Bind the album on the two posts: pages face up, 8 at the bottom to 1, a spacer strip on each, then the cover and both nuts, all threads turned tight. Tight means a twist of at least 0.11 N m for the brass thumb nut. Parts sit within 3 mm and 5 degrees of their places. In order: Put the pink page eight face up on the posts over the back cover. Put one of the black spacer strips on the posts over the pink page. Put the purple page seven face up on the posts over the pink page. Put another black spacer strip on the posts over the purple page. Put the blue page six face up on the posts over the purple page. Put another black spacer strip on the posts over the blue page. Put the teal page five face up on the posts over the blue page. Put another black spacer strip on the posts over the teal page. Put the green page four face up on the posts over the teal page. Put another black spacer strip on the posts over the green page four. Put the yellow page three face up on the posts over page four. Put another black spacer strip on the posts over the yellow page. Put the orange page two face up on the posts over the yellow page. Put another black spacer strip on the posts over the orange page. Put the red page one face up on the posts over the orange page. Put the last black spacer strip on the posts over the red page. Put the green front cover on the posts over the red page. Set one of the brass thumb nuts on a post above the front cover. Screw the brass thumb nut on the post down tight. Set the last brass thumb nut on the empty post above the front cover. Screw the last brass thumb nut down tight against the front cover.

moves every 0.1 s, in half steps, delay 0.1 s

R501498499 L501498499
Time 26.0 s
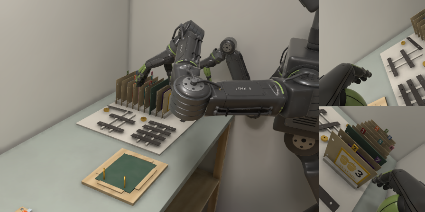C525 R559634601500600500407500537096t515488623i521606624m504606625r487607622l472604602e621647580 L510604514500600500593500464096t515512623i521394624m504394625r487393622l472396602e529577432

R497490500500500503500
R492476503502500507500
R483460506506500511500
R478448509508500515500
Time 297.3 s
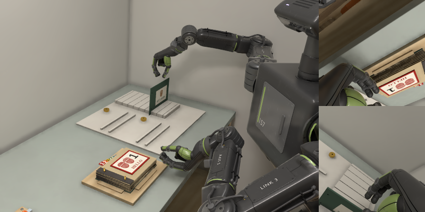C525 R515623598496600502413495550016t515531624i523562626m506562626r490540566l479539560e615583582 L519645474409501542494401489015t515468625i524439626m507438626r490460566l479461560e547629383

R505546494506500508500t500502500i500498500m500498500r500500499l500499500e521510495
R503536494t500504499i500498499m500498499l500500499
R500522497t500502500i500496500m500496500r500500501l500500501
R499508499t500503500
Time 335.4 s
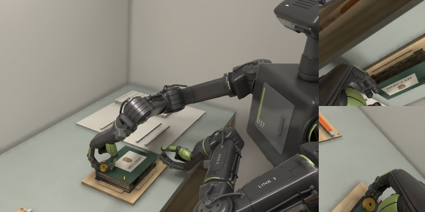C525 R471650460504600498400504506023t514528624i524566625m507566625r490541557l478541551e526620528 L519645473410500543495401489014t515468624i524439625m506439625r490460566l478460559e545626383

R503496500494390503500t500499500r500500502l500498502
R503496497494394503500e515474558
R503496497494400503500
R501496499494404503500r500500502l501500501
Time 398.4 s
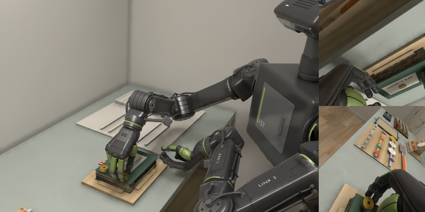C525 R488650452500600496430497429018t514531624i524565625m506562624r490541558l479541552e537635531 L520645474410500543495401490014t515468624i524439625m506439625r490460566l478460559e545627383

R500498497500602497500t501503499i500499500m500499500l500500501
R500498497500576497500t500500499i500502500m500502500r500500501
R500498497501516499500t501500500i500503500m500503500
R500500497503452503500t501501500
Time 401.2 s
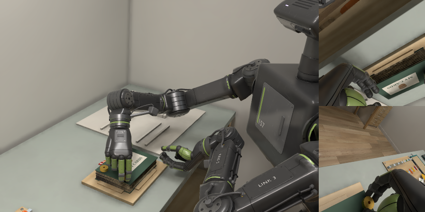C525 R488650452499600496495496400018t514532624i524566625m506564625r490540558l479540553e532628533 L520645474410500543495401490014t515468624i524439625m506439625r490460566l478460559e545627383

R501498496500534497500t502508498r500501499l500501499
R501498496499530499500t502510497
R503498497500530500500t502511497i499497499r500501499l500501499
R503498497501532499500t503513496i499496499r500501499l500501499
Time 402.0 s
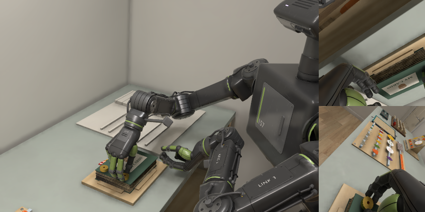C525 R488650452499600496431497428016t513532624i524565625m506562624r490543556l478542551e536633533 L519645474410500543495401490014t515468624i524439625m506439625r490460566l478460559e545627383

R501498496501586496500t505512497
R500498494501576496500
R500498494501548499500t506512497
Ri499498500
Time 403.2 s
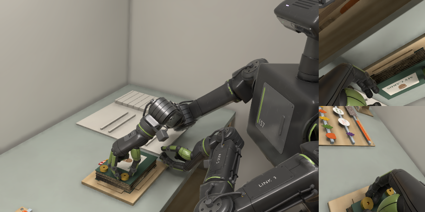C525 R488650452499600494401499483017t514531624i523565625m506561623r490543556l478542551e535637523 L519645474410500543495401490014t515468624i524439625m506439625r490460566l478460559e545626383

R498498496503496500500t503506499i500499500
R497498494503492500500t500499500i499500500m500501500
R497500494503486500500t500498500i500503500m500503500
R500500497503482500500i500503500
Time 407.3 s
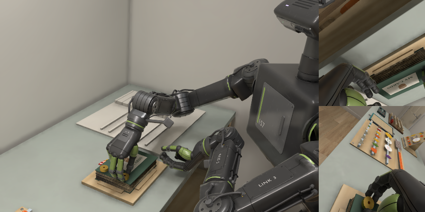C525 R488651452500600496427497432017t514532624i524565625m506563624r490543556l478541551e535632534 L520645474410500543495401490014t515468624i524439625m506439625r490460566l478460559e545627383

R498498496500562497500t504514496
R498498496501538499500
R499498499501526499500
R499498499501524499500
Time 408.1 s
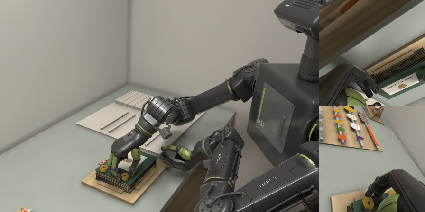C525 R488650452500600494406498467017t514532624i524565625m506562624r490543556l478541551e535634529 L519645474410500543495401490014t515468624i524439625m506439625r490460566l478460559e545626383

hold
Rt504511497i499496499m500498500
R497498494503496500500t501504499i500499500m500499500
R494498492504490501500t500499500i500501500m500501500
R496498493503484500500t500498500i500504500m500504500
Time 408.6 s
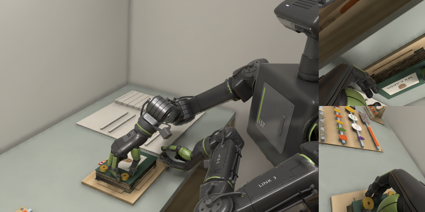C525 R488650451499600495407498464020t514529625i524565625m506562624r490543556l478541551e534634529 L520645474410500543495401490014t515468624i524439625m506439625r490460566l478460559e545627383

R498498496503478500500t501499499i500503500
R500498497501466501500i500499500
R501498499500450503500t501502499i500498500
R501498501500434503500
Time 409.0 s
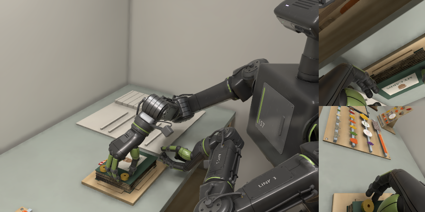C525 R487650451499600496419497441026t515526624i524566625m506566624r490543556l478541551e535632532 L519645474410500543495401490014t515468624i524439625m506439625r490460566l478460559e545627383

R501498501500426503500t500503500
R500496500499430504500t500503500
R500496497499444504500t500503500
R501496499499468501500
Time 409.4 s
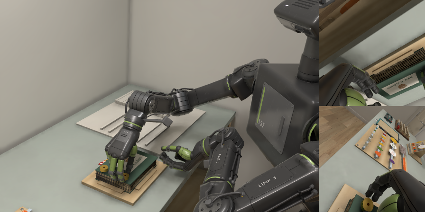C525 R487650451499600496457496410024t515527624i524566625m506566624r490543556l478541551e533628536 L519645474410500543495401490014t515468624i524439625m506439625r490460566l478460559e545627383

R503498497500488500500t500503499
R501498499
Rt499503499
R501498499t500501500i500497501m500497501r500497510l501498509
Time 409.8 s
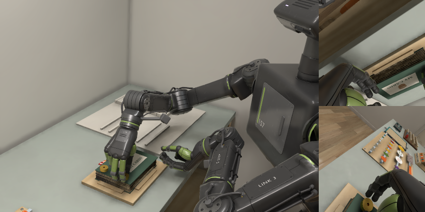C525 R487650451499600496462496408024t515527624i524566625m506566624r490543556l478541551e533627536 L519645474410500543495401490014t515468624i524439625m506439625r490460566l478460559e545627383

R501498499500502500500t500500501
R501498499500504500500i500496500m500496500
R501498499500506500500i500494500m500495500r500500503
R504498498500510500500t500500499i500499500m500495500
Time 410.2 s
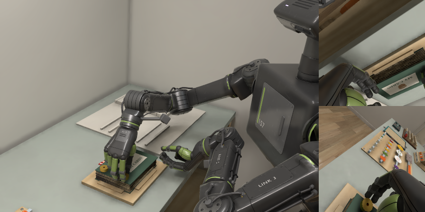C525 R487650451499600496460496409021t515526625i524563626m506561625r490540566l479539560e533628536 L519645474410500543495401490014t515468624i524439625m506439625r490460566l478460559e545627383

R504498498501518499500m500496500
R503500500501522499500
R503500500501526499500t501512498i499492498m500496498r500500499l500500499
R503498500501526499500t502520495i498488496m500493496r500500497l500500497
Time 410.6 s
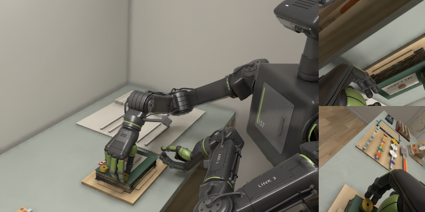C525 R487650451499600496446496416018t515527624i524562626m506559625r490540566l479539560e534629536 L519645474410500543495401490014t515468624i524439625m506439625r490460566l478460559e545627383

R503498497500524500500t502518496i498490497
R503498497500520500500t503519495i498489497m500493497r500500497l501500497
R503498497500520500500r500500497l501501498
R503498497500520500500r500500497l501501498
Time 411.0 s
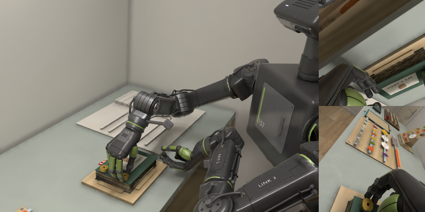C525 R487650451499600496432497426016t512529624i524561626m507558625r490540562l479540556e534630535 L520645474410500543495401490014t515468624i524439625m506439625r490460566l478460559e545627383

R503498497501520499500t506521493i498488496m499491496r500500497l500500498
R501498499501520499500t507523492i497487495m499490495r500500497l500500498
R501498499500520500500t508526491i497486495m499489495l500500498
R503498497500520500500r500501498l500501498
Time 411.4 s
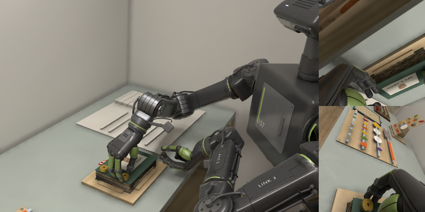C525 R487650451499600496422497437015t511530624i524560626m506558625r490540559l479540553e535631534 L519645474410500543495401490014t515468624i524439625m506439625r490460566l478460559e545627383

R503498497500520500500t509526491l500501498
R503498497500520500500t510526491r499501498
R503498497501520499500
R503498497501520499500
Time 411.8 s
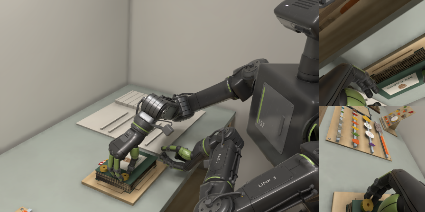C525 R487650451499600496414498450014t511530624i525560626m506558625r490541557l479541551e534632531 L519645474410500543495401490014t515468624i524439625m506439625r490460566l478460559e545627383

R501498496500520500500t512526491r500502499l500501499
R503498497500518500500
R503498497500514500500
R501498496501510499500t513527490
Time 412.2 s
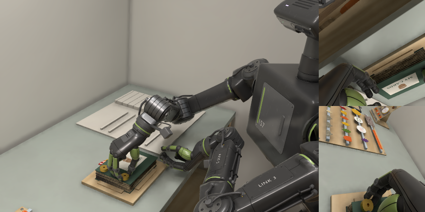C525 R487650451499600496408498461014t510529624i525559626m506558625r490543556l478542551e534633529 L519645474410500543495401490014t515468624i524439625m506439625r490460566l478460559e545627383

R501498496501508499500
R501498496500508500500
R501498499500498500500t515527490
hold
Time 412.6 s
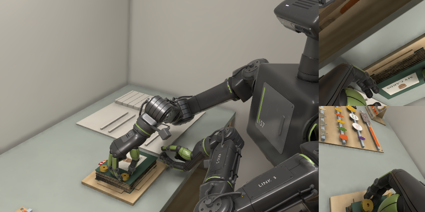C525 R487650451500600496407498464014t511530624i525560626m506558625r490543556l478542551e534634528 L520645474410500543495401490014t515468624i524439625m506439625r490460566l478460559e545627383

Ri496486494
hold
hold
R504496496t508516496i499491497m500495498
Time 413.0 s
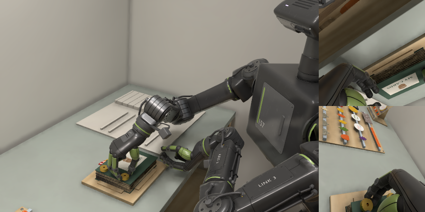C525 R487650452500600497407499463015t513529624i524561626m506557625r490543556l478542551e534633528 L519645474410500543495401490014t515468624i524439625m506439625r490460566l478460559e545627383

Rt501502500i501499500m500499500
R503494494t500498500i501501500m500502500
R504492496t500496500i500504500m500504500
R503476497t502492500i500510500m500511500r500499502l500499501
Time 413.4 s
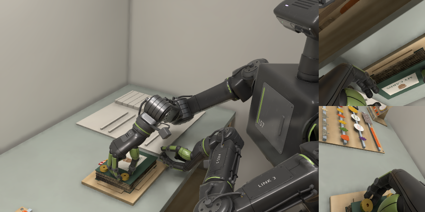C525 R487650451500600497407499463020t511526625i525562626m506560625r490543556l478542551e534633528 L519645474410500543495401490014t515468624i524439625m506439625r490460566l478460559e545627383

R503454500t503490500i499511500m500515500r500498504l500498504
R504434507t502496500i499507500m500511500r500499503l501497504
R509420514t502500500m500504500r500499506l501498505
R512416522l500500503
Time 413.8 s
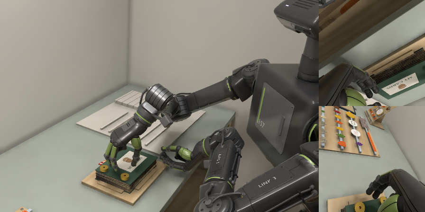C525 R488637453500600496407498463038t514519625i524572626m506573625r490541560l479539555e530628527 L519645474410500543495401490014t515468624i524439625m506439625r490460566l478460559e545627383

R514420526t501502500l500500503
R514436524r500500502l500500503
R510454515r500500502l501500502e486466512
R507476507e491474513
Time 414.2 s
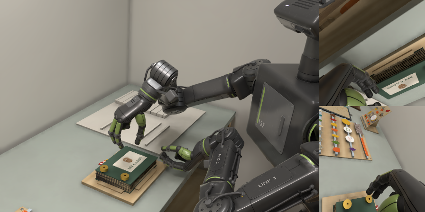C525 R490623458500600496407498463036t515521625i524572626m506572625r490541564l478539559e526621529 L519645474410500543495401490014t515468624i524439625m506439625r490460566l478460559e545627383

Rr500500502l501500501
Rr500499501l500500501
hold
hold
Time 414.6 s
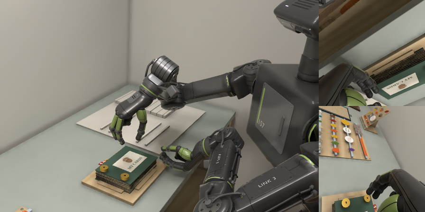C525 R491622458500600496407499463036t515521625i524572626m506572625r490540566l479539560e526619530 L519645474410500543495401490014t515468624i524439625m506439625r490460566l478460559e545627383

hold
hold
hold
hold
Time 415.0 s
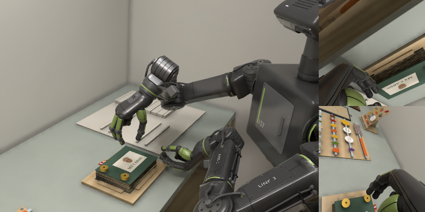C525 R491622458500600496407499463036t515521625i524572626m506572625r490540566l479539560e526620530 L519645474410500543495401490014t515468624i524439625m506439625r490460566l478460559e545627383

hold
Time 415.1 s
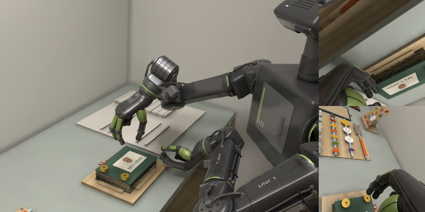C525 R491622458500600496407499463036t515521625i524572626m506572625r490540566l479539560e526620530 L519645474410500543495401490014t515468624i524439625m506439625r490460566l478460559e545627383

hold
hold
R501496499
done
